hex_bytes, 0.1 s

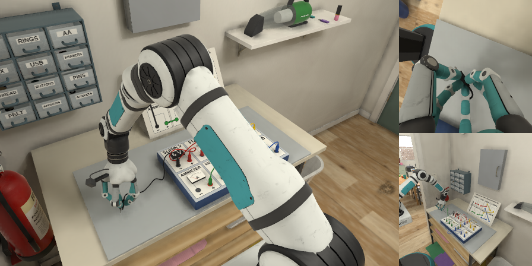R -233 751 574, -1 96 -29, 1 29 96, 32, tips 0 -26 132, 9 -1 140, 14 20 148, -13 17 148, -12 -2 141. Base. Camera 811, 1 63 77, 100 -1 0

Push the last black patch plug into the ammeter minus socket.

800800800800800800D79800800800800800800800800800800800800800800800800800800
